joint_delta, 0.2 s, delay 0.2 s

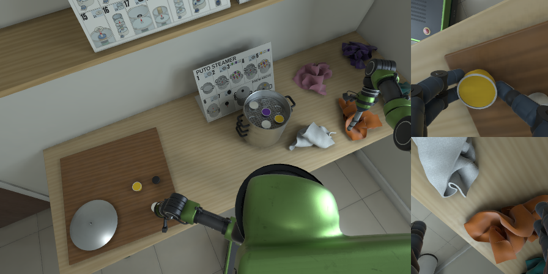R joints -4 59 21 3 -115 4, 695 -173 181, 7 1 -100, 100 0 7, 126, tips 0 -75 146, 12 74 147, -12 74 147. L joints 81 -18 107 -12 -56 -159, 116 529 34, 1 -8 -100, -14 99 -9, 34, tips 0 25 144, 12 -25 146, -12 -26 146. Torso joints 733. Base. Camera 13 306 1131, 41 13 -90, 21 -98 -5

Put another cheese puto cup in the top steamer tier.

L451484623493390507485t500489497i500510498m500510498 B500500500
